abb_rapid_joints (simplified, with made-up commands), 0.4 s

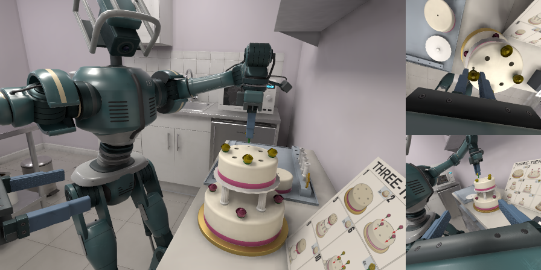R joints 61 87 -71 94 -5 78 -100, 394 -318 238, 8 99 -9, 100 -8 0, 110. L joints 107 32 -88 89 104 -101 85, 479 136 256, 0 0 -100, 44 -90 0, 24. Torso joints 426. Base. Camera 757 -429 438, -59 75 -30, 77 63 4
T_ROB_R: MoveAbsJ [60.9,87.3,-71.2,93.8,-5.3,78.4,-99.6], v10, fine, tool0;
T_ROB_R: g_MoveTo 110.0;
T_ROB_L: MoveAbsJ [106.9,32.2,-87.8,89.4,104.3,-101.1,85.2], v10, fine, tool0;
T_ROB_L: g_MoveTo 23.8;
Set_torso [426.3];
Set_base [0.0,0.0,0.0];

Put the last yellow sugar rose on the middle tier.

T_ROB_L: MoveAbsJ [105.6,32.5,-88.3,90.2,103.3,-99.9,85.4], v40, fine, tool0;
T_ROB_L: g_MoveTo 17.8;
Set_base [0.0,0.2,0.0];
